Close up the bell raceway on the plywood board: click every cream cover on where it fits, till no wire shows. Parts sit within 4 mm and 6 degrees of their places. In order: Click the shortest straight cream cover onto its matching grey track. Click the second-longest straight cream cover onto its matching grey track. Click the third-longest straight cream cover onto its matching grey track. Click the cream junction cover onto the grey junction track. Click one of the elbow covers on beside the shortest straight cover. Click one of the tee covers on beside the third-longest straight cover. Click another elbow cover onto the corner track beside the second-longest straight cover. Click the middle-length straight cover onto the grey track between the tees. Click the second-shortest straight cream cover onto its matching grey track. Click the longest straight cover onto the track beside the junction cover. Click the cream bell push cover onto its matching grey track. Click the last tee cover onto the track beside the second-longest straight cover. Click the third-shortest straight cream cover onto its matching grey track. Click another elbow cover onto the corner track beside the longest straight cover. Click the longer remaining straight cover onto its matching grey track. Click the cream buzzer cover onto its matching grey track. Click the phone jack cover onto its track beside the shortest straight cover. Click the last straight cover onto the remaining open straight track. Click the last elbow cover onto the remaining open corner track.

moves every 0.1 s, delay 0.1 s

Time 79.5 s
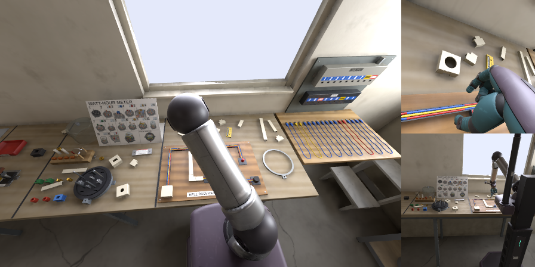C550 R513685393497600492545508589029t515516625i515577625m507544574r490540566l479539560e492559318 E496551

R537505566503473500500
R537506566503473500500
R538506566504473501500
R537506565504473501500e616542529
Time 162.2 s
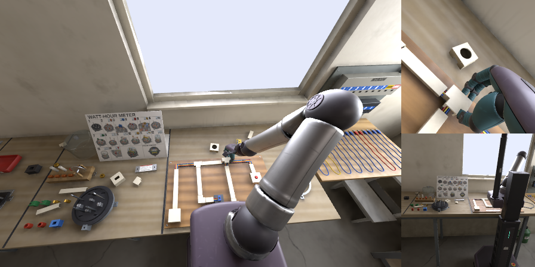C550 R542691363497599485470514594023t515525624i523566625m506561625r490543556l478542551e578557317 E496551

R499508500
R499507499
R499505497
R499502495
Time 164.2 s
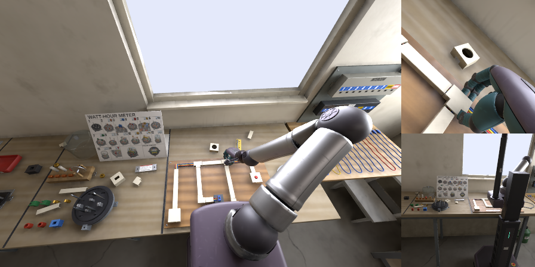C550 R541696362493600498469500595024t515524624i524565625m506561625r490543556l478542551e590567316 E496551

R500493499t500491500i500511500m500515500r500499502l500499501
R500487499t500490500m500514500r500497503l500500503
R500485499t500496500r500498506l500499503
R499487498i500502500r500499504l501498506
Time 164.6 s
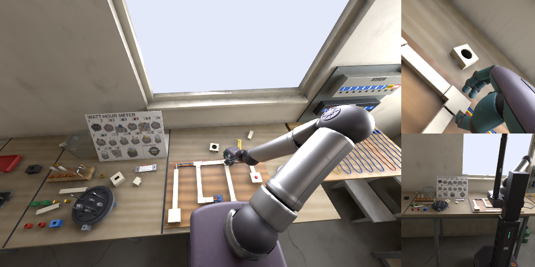C550 R541695362493600498469500595042t515516624i524574625m506573625r490542557l478541552e589565314 E496551

R497492492497499497500t500503500
R496495485493499494500r500500502l500500503
R494497481491499491500r500500502l500500502
R494497480491500491500r500500502
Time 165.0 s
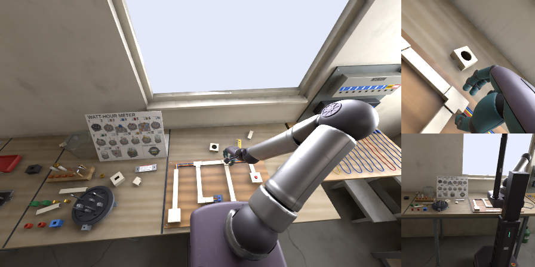C550 R541691360496600494469504595045t515517624i524576625m506576625r490541562l479540558e583559314 E496551

R496498486493500493500r500500502
Rr500500502
Rr500500502l501500501
hold
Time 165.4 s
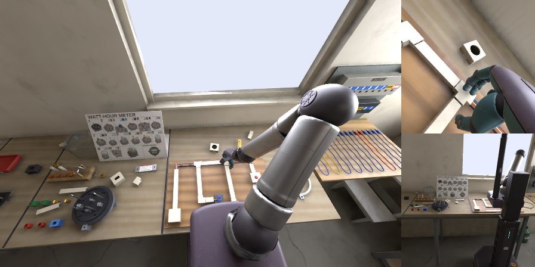C550 R540691355505599486469515594044t515517624i524576625m506576625r490540564l478540559e570552317 E496551

hold
R500502499
R500506499
R500510499
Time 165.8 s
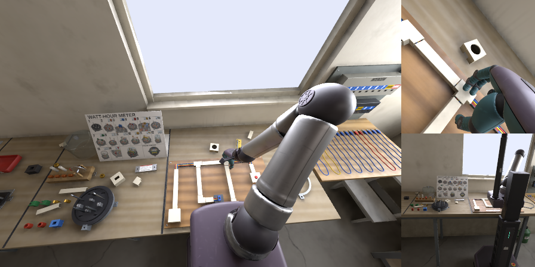C550 R540691355505599485469516594044t515517624i524576625m506576625r490541566l479539560e569552317 E496551

R500512499
R501514498m501500501
R501517497
R501516496i500504502m501503502
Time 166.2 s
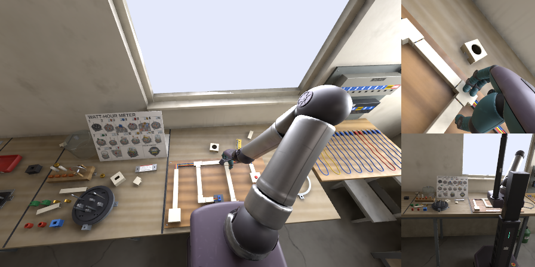C550 R540693356505599487469514594040t515517624i524572624m506573624r490541566l479539560e571555320 E496551

Ri500506503m501505502
R502515494i500508503m501507503
Ri500510503m501508503
Ri500511503m501509503
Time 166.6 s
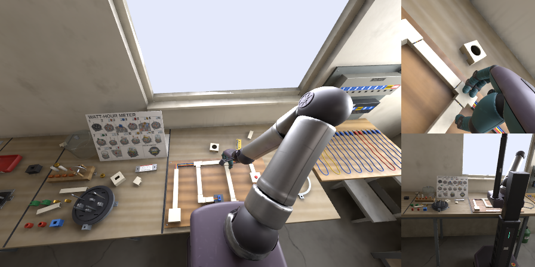C550 R539693357504599489469512594039t515518624i524570623m506571623r490541566l479539560e572556321 E496551

R502513494i499512504m501509504
R502505494i499513504m501510504
R502495495m501510504
R503487499497499499500i500513502m501509502
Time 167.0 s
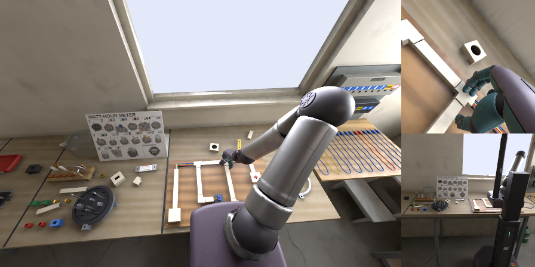C550 R540692356504599488469512594042t515518624i523574626m506575626r490541566l479539560e572555320 E496551

R506480506498497499500
R516480520500492500500i501497499m500498499
R529485535502487500500i500492498m499494498
R540493548503483501500i500492498
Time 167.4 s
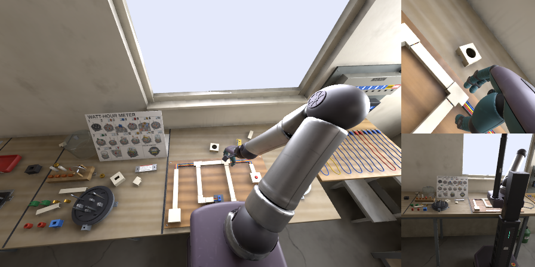C550 R543687359505599487464514592049t515518624i524582627m507581627r490541566l479539560e572551314 E496551

R547497555503481502500m500496499
R549499558504480502500e561550488
R550499559504480503500m500499500e554556493
R548499558504480503500e544560500
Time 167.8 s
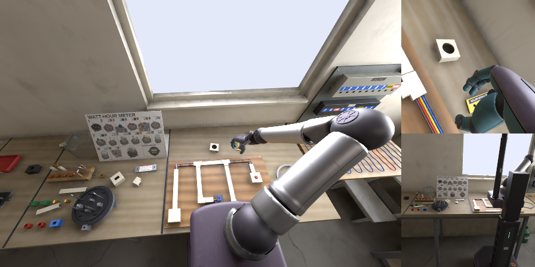C550 R558686379506599492443510581044t515517624i523576625m507576625r490541566l479539560e591562308 E496551

R548499558504480503500e533563508
R548500558504480503500
R547501557503480503500
R543504553503481503500
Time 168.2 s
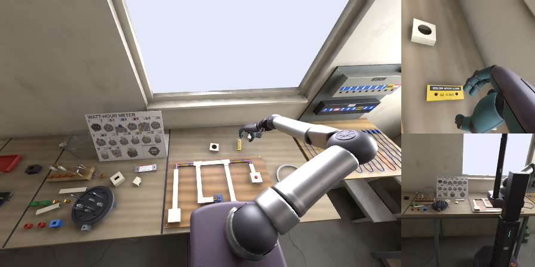C550 R575686400503600497424504565043t515518624i523576625m506576625r490541566l479539560e604584310 E496551

R537508545502484502500
R527515532502487502500
R517518520501491501500
R509514509501494501500
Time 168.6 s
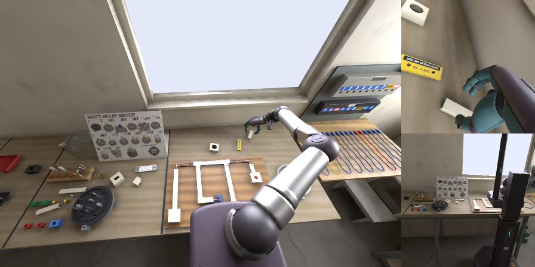C550 R587690414500600499413500549043t515518624i523576625m506576625r490541566l479539560e601604322 E496551

hold
R501501500
hold
hold
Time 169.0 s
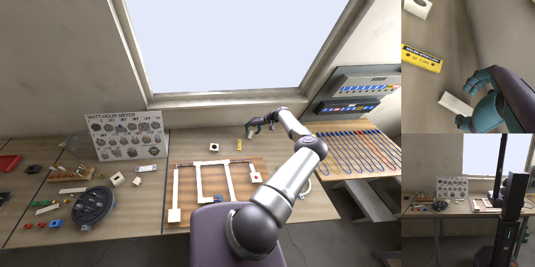C550 R589692416499600500411499546043t515518624i523576625m506576625r490541566l479539560e599610326 E496551

hold
hold
R498499499
hold
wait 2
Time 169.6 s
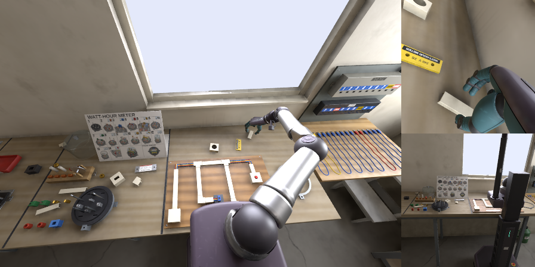C550 R589692416499600500411499546043t515518624i523576625m506576625r490541566l479539560e599610326 E496551

R499508498500501499500t500505500i500496500m500495500
R499517498
R499521498i500496500m500495500
R499517499t500504500i500496500m500495500
R499510499t500504500i500496500m500495500
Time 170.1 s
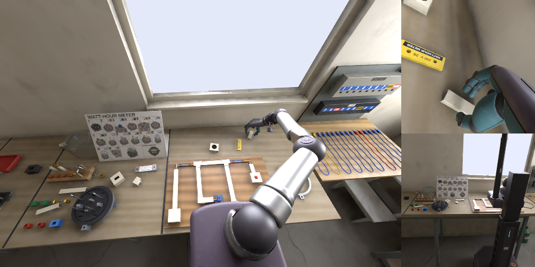C550 R589697416500600500412500547035t515522624i523572625m506571625r490541566l479539560e599613326 E496551

Ri500496500m500495500
Rt500504500i500496500m500495500
Rt500504500i500496500m500495500
Rt500504500i500496500m500495500
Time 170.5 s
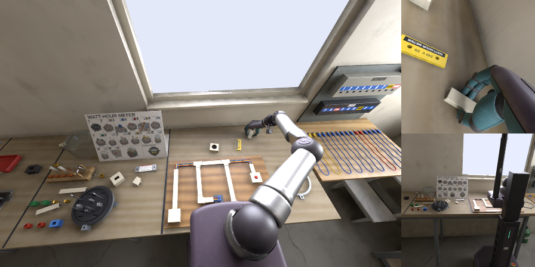C550 R589700416500600500412500547026t515526624i523568625m506565625r490541566l479539560e598614326 E496551

Rt500499500i500496500m500499500
Rt500499500i500496500
Ri500496500
R500498499i500498500
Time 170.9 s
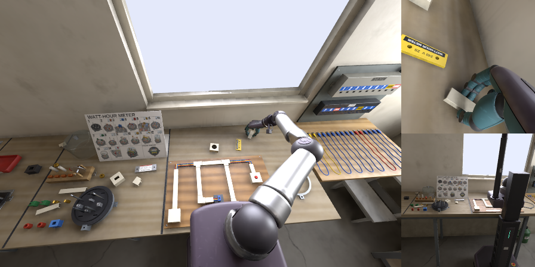C550 R589700416500600500412500547022t515526625i524563625m506563626r490541566l479539560e598614326 E496551

R499495499t501510498i500498499m500495498l500500499
R498483498500502500500t502518495i499495498m500492497r500500497l500500497
R493471495501504501500t502524493i499491497m499489496
R479463487501508501500i498490497r500500497
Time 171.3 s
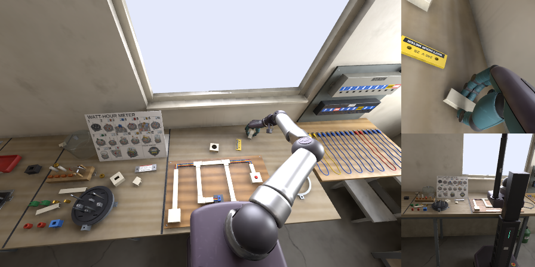C550 R589698416500600500412500547020t515528624i524562625m506562625r490541565l479540559e599613326 E496551

R462462477502512502500m499489495r500500497l501500498
R445469468502515502500i498489497l501501498
R435478461502517503500t502520493r500500497l501501498
R429488458501518503500i499489496r500500497l500500498
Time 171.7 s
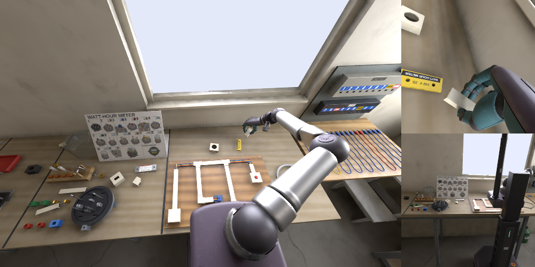C550 R578686410499600502419498558018t515529624i523562625m506562625r490540561l479540556e604596317 E496551

R427494457501518503500
R426497457502518503500r500501497l500500498
R426499457502517502500
R427499457503517502500
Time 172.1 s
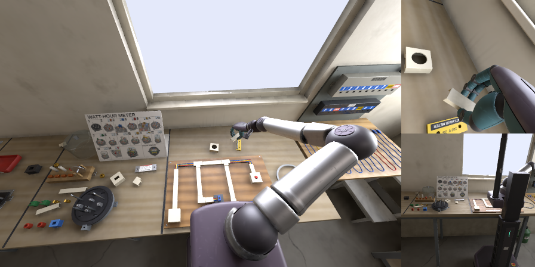C550 R553683397496600504434494574018t515528624i524562625m506561625r490540558l479540553e600578311 E496551

R427499457503517502500i498490497r499501499l500501499
R428499457503518502500
R428499457503518502500
R429499458503518501500t501521494r500501499l500501499
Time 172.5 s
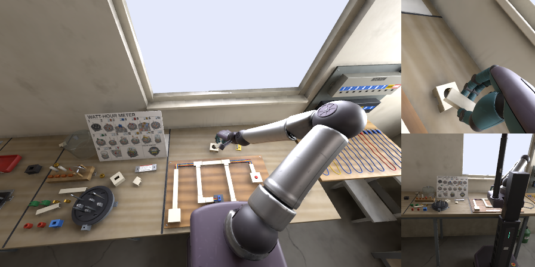C550 R527683382495600508451490587018t515528624i523562625m506561625r490542557l479541552e582563319 E496551

R430500458503518501500e422489531
R430500459503518500500e422499530
R431502459503517500500e423509529
R436506461502516500500e426519528
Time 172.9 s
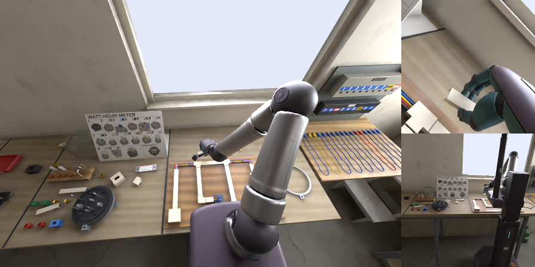C550 R502683368495599513471486595018t515528624i523562625m506561625r490542556l478542551e556558330 E496551

R445511465502514500500e432527525
R461518474502512499500e445533523
R476522484502509499500
R489517492
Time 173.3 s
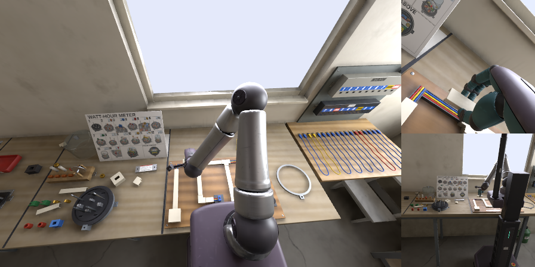C550 R482686357498599516489484598018t515528624i523562625m506561625r490543556l478542551e532566339 E496551

R496509497
hold
hold
R501499499
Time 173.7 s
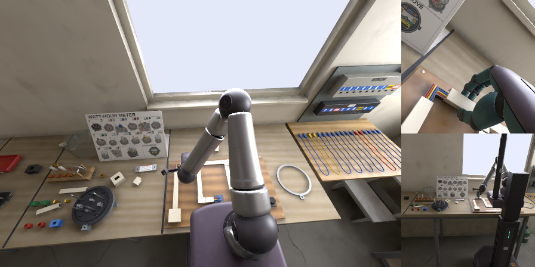C550 R479691355500598517493483598018t515528624i523562625m506561625r490543556l478542551e526572342 E496551

hold
hold
R502499499
R502499500
R502499500
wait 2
R501500500501500501500
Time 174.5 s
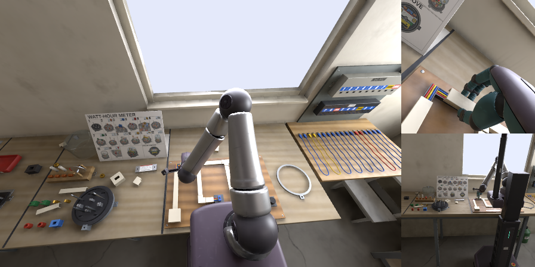C550 R479691355499598517493483598018t515528624i523562625m506561625r490543556l478542551e527571342 E496551

R500502501502499501500
R500505500
R500508500502499500500
R502508500
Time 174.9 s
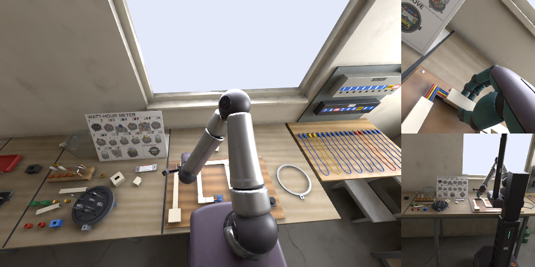C550 R479692355499598519492481598018t515528624i523562625m506561625r490543556l478542551e526573343 E496551

R503507500
R504504501
R503501503
R502500504
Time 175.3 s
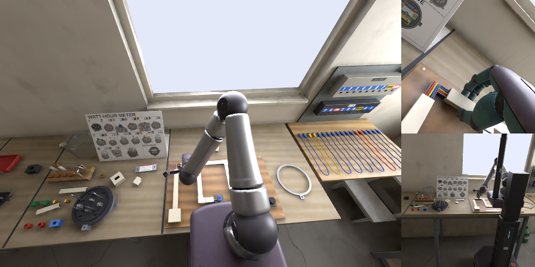C550 R479694356499598520492480598018t515528624i523562625m506561625r490543556l478542551e525575344 E496551

R501499504499500500500
R501500503496500500500
R501500503492500500500
R501502503489500499500
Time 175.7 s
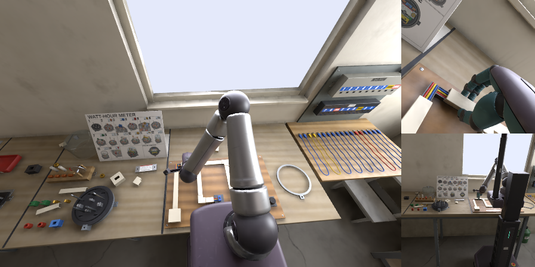C550 R479695357499599517492483598018t514528624i523561625m506561625r490543556l478542551e526575344 E496551

R501504503488500499500
R501506501490500499500t501521493m500490496
R501508500494500500500
R501506499497500500500
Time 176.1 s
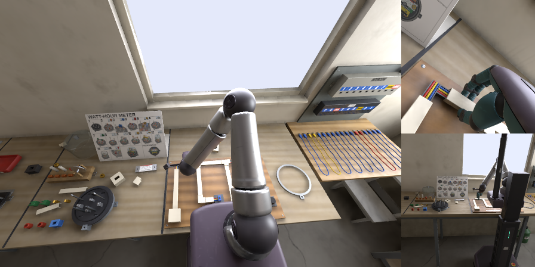C550 R479696358500600504492496600018t514528624i523561625m506561625r490543556l478542551e530572343 E496551

hold
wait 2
R502504499t503533487i498484494m499484493
R502505499t506546476i497477489m499478488
R502508499t506547475i497476489m499477488
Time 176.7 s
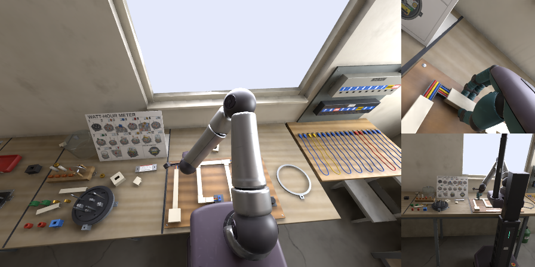C550 R479697358500600502492498600018t514528624i523561625m506561625r490543556l478542551e530572343 E496551

R502511499t506547474i497476489m499476488
R503513499t508548473m501476487
R503514499e501516508
R503515499e501516508
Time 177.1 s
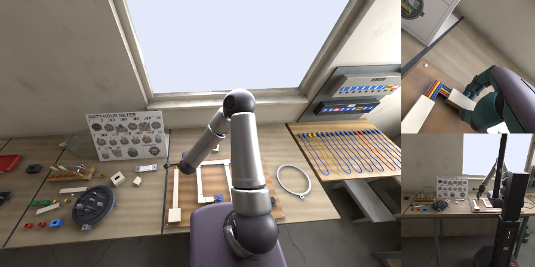C550 R479698358500600503491497600017t513529624i520561625m506561625r490543556l478542551e530573344 E496551

Re501515508
hold
hold
hold
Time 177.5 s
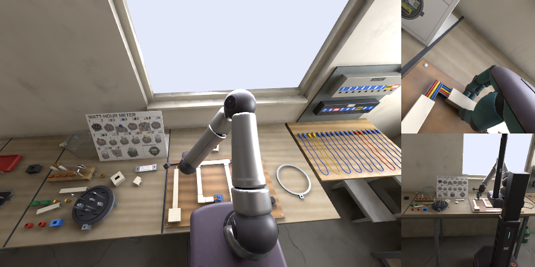C550 R479698358500600502491498600017t513529624i520561625m506561625r490543556l478542551e530574345 E496551

R503507500t504526491i500487496m500487495
R503501500t499500500i500499500m500499500
R503499499t500498500i500502500m500502500
R502498499t499497500i499504500m499504500
R502487498t500492499i500512500m500512500r500499502l500499501
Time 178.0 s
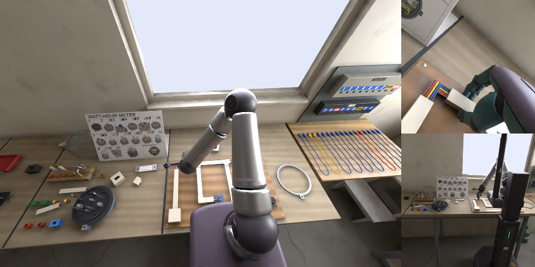C550 R479697358500600502492498600022t514526624i520563625m506562625r490543556l478542551e531572343 E496551

R501473499t501483499i501521500m500520500r500497503l501498505
R501454499t501485500i503515500m501516500r500498506l500499503
R501441499499500500500t501492501i503508500r500499504l501498506
R501430499t501499501m500502500e517438446
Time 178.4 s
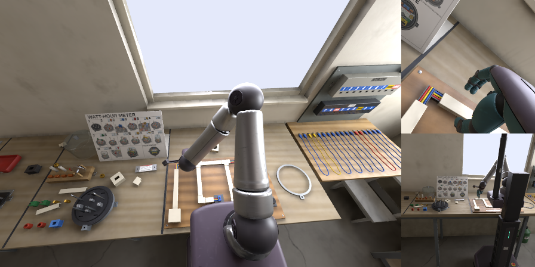C550 R479687358500600502492498600055t514511624i522581625m506581625r490540560l478540555e532565338 E496551

R501426498i501500500r500500502e518440438
R501430499499500500500t500502500i501500500r500500502l500500502e517449437
R500441499t500501500r500500502
R500462499r500500502
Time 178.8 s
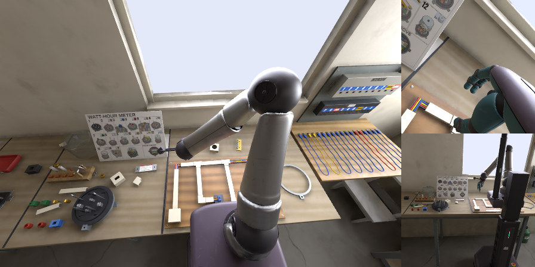C550 R479662358500600501492499600054t515512624i523581625m506581625r490540563l479539559e538544318 E496551

R500481499r500500502
Rr500500502
hold
hold
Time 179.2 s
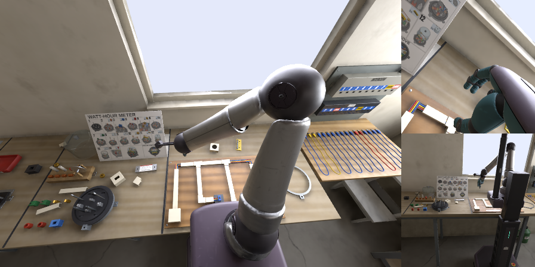C550 R479655358500600500492500600054t515512624i524581625m506581625r490540565l478539559e540538308 E496551

hold
hold
R502500499
hold
hold
R501500499
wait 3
B499501500
B498505500
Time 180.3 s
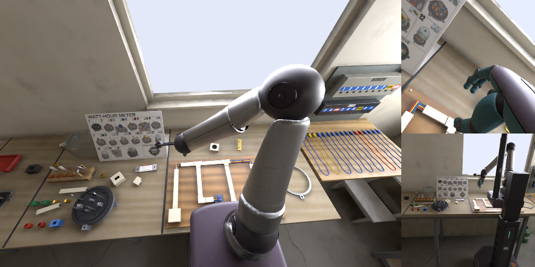C550 R479655358500600500492500600054t515512624i524581625m506581625r490540566l479539559e540538309 E496551

B496510500
B495516500
B493522500
B491527500
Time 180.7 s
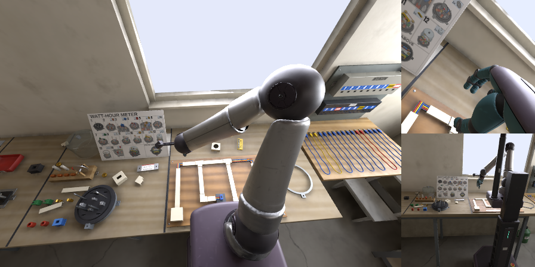C550 R479655358500600500492500600054t515512624i524581625m506581625r490540566l479539559e539538308 E496551

B489532500
B488536500
B487541500
B485545500
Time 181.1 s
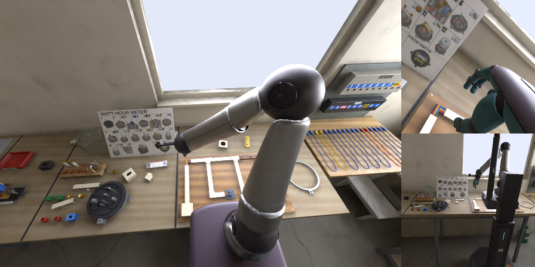C550 R479655358500600500492500600054t515512624i524581625m506581625r490540566l479539559e539538309 E496551

B483549500
B482552500
B482556500
B481559500
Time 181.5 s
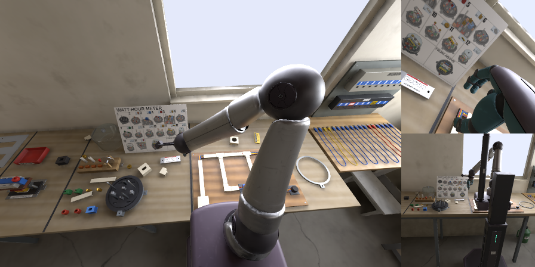C550 R479655358500600500492500600054t515512624i524581625m506581625r490540566l479539559e539538309 E496551

B479562500
B478564500
B478566499
B478568499
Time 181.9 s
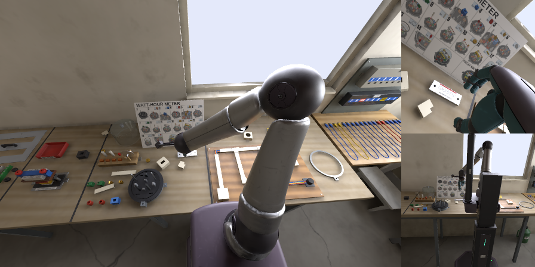C550 R479655358500600500492500600054t515512624i524581625m506581625r490540566l479539559e539538309 E496551

B477569500
B477569500
B477569500
B477569500
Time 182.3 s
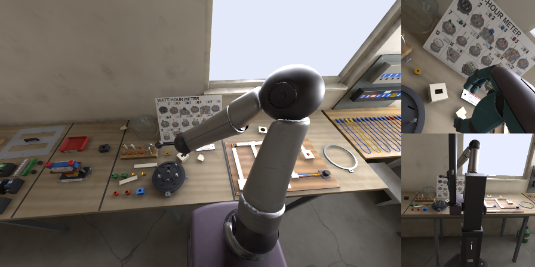C550 R479655358500600500492500600054t515512624i524581625m506581625r490540566l479539559e540538309 E496551

B477568500
B478567500
B478566500
B479564500
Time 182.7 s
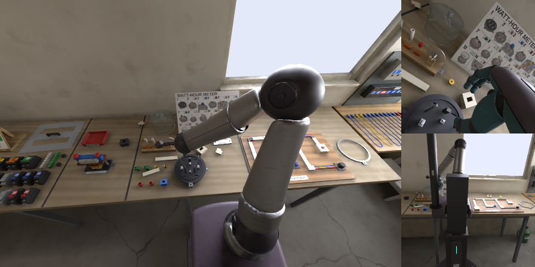C550 R479655358500600500492500600054t515512624i524581625m506581625r490540566l479539559e540538309 E496551

B480561500
B480558500
B481555500
B483552500
